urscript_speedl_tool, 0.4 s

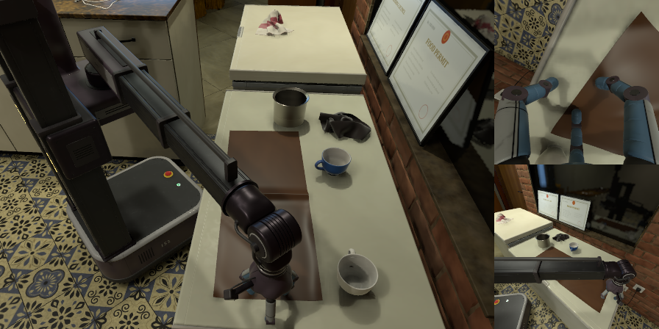R 48 717 333, 0 100 1, 2 -1 100, 65, tips 0 -40 147, 35 20 146, -36 20 146. Camera 732, 0 68 73, 100 0 0

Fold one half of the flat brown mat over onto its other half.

speedl(in_tool([0.000, 0.000, 0.000, 0.00, 0.00, 0.00]), a=5)
rq_move(159)
set_thumb([0.000, 0.014, 0.000])
set_index([-0.006, -0.003, -0.001])
set_middle([0.004, -0.003, -0.001])
